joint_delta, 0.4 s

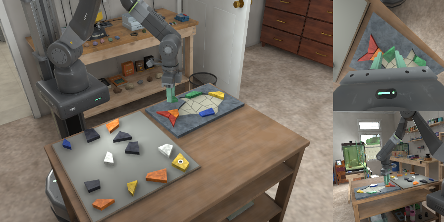R joints -38 43 89 0 48 3, 485 252 72, 0 0 -100, -58 82 0, 36. Torso joints 483. Base. Camera 1300 -426 719, -65 52 -56, 64 77 -3

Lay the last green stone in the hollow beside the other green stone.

R428541440502517308490 B500500500
